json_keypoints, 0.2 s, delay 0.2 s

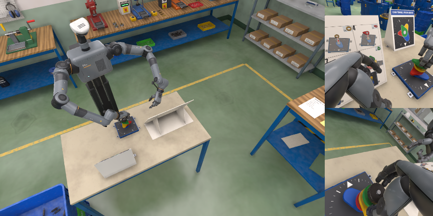R 459 1 126, -1 0 -100, -24 97 0, 57, tips 17 9 124, 27 82 125, 6 83 125, -13 42 60. L 489 267 173, -36 -56 -74, -90 41 12, 43, tips 17 -6 123, 27 -87 125, 6 -43 75, -13 -40 67. Base. Camera 1440 -242 1415, -53 35 -77, 59 81 -4
{"right": {"points": [459.8, 0.4, 246.1, 467.8, -36.8, 126.0, 449.6, 37.8, 126.2], "thumb": [16.9, 9.4, 123.8], "index": [26.8, 82.3, 124.7], "middle": [5.6, 83.0, 124.7], "ring": [-13.4, 41.6, 60.4]}, "left": {"points": [531.4, 334.7, 262.0, 460.5, 279.9, 176.3, 517.0, 254.1, 168.8], "thumb": [16.7, -6.0, 123.4], "index": [27.2, -86.6, 124.8], "middle": [5.6, -43.4, 74.6], "ring": [-13.1, -40.0, 66.7]}, "base": [0.0, 0.0, 0.000]}

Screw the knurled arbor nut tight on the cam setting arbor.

{"right": {"points": [461.0, 1.9, 246.0, 494.0, -15.5, 125.7, 425.4, 18.8, 126.4], "thumb": [16.8, 9.5, 123.9], "index": [27.3, 82.8, 124.7], "middle": [5.6, 83.4, 124.7], "ring": [-13.3, 40.4, 66.6]}, "left": {"points": [531.7, 335.9, 261.3, 460.8, 280.9, 175.8, 517.1, 255.2, 168.3], "thumb": [16.6, -5.5, 123.5], "index": [27.7, -87.4, 124.8], "middle": [5.6, -43.5, 74.7], "ring": [-13.1, -40.0, 66.8]}}
